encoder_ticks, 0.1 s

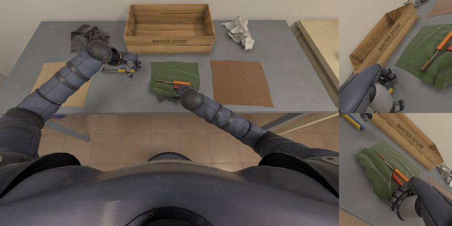R joints 23 23 -57 119 0 -92 61, 435 -57 19, 0 0 -100, 100 -1 0, 0, tips 15 45 122, 21 56 125, 4 56 124, -12 52 122, -27 54 109. L joints 40 42 -47 105 44 -67 21, 560 172 83, 0 0 -100, -90 43 0, 40, tips 15 -19 125, 21 -75 125, 4 -74 125, -12 -75 122, -28 -77 109. Torso joints 709. Base. Head 0 66. Camera 110 0 597, 41 0 -91, 0 -100 0
2308,2314,1398,3402,2046,1001,2738,0,15,45,122,21,56,125,4,56,124,-12,52,122,-27,54,109,2507,2529,1511,3241,2553,1286,2289,40,15,-19,125,21,-75,125,4,-74,125,-12,-75,122,-28,-77,109,709,0,0,2048,2049,2798

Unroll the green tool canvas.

2308,2313,1398,3402,2046,1000,2737,5,15,36,123,21,60,124,4,61,125,-12,61,122,-28,62,109,2507,2529,1511,3241,2553,1286,2289,41,15,-19,124,20,-75,125,4,-75,125,-12,-76,122,-28,-77,109,709,0,0,2048,2048,2798
